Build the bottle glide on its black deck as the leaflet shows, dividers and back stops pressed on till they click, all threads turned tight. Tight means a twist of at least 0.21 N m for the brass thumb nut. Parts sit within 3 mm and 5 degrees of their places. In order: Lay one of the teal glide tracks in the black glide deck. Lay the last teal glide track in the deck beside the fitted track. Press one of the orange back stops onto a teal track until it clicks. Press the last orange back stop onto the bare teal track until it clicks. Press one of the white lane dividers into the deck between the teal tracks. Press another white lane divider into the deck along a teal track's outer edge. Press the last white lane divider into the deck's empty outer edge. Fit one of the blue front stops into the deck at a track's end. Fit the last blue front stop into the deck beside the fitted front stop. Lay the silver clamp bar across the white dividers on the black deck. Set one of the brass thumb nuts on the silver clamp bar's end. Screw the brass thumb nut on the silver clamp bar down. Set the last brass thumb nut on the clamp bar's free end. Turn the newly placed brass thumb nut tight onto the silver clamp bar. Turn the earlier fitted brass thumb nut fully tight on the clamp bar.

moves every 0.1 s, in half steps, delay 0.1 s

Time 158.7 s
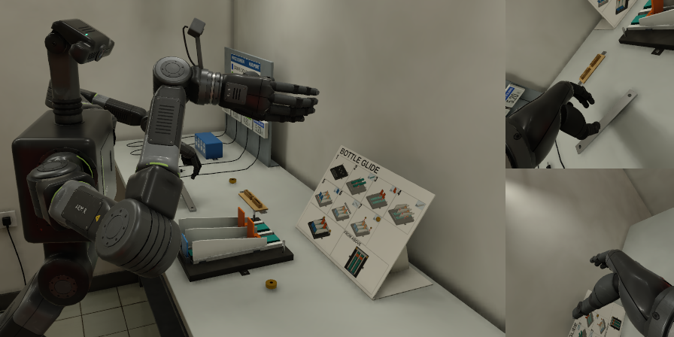C520 R523542481575511565564508424096t515488623i521606624m504606625r487607622l472604602e464586410 L447656654501600503401501488038t515479624i524427625m506426625r490460566l479461560e349584649

L502548504497474500500e512524510
L503536500e509518508
L501520498500496500500
hold
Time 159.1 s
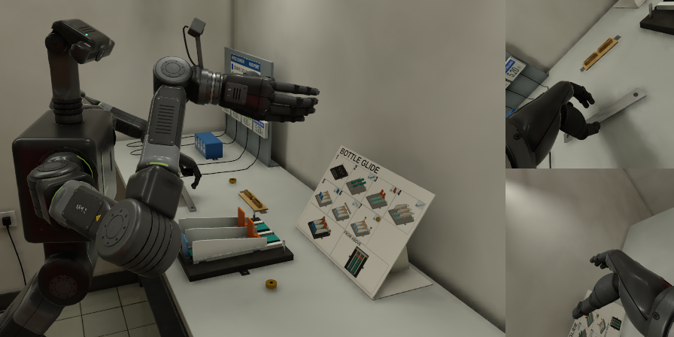C520 R523542482575511565564508424096t515488623i521606624m504606625r487607622l472604602e464586410 L447667656501600500405501469038t515479624i524427625m506426625r490460566l479461560e351588651

hold
hold
hold
L503500500
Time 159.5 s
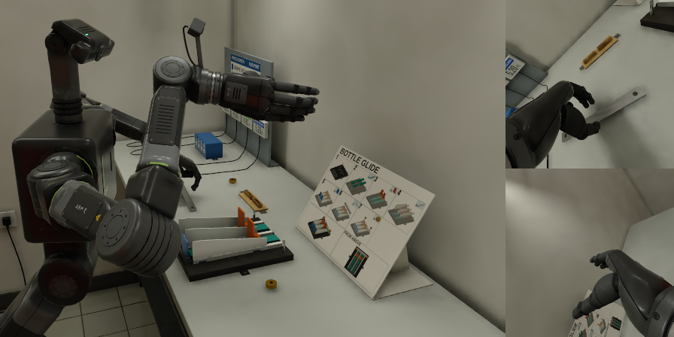C520 R523542481575511565564508424096t515488623i521606624m504606625r487607622l472604602e464585410 L447668656501600500405501468038t515479624i524427625m506426625r490460566l479461560e351589651

L504500498
hold
hold
L503498500
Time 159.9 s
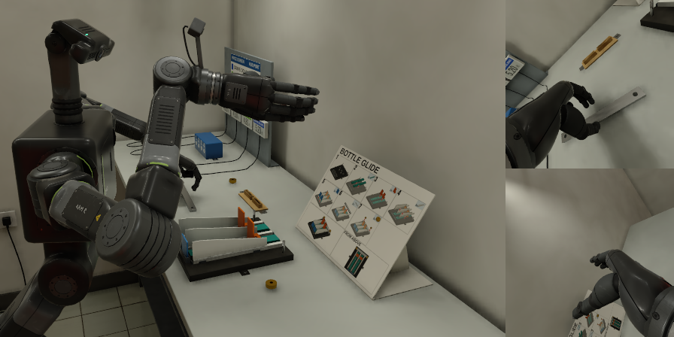C520 R523542482575511565564508424096t515488623i521606624m504606625r487607622l472604602e464585410 L447668655501600500405501468038t515479624i524427625m506426625r490460566l479461560e352589651

hold
hold
hold
hold
